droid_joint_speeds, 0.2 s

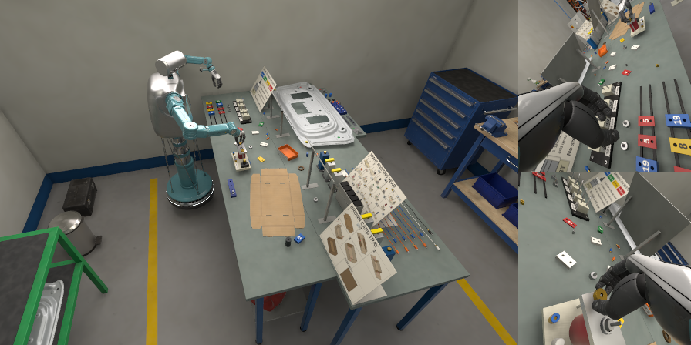R joints 65 79 -73 95 104 -46 -34, 461 -405 142, -1 0 -100, 76 65 0, 16, tips 14 31 124, 24 62 125, 6 62 124. L joints 93 86 -88 115 107 -57 -27, 409 335 243, 0 -1 -100, -62 78 -1, 28, tips 15 -25 125, 24 -68 126, 6 -68 125. Torso joints 381. Base. Camera 167 -2107 1466, 18 70 -69, 97 -25 0

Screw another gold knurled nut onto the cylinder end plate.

[-0.02, 0.16, -0.08, 0.41, -0.79, 0.36, 1.29, 0.99, 0.000, 0.000, 0.000, 0.000, 0.000, 0.000, 0.000, 0.000, 0.000, 0.00, 0.00, 0.00, 0.00, 0.00, 0.00, 0.00, 0.72, 0.000, 0.000, 0.000, 0.000, 0.000, 0.000, 0.000, 0.000, 0.000, 0.000, 0.000, 0.000, 0.00]
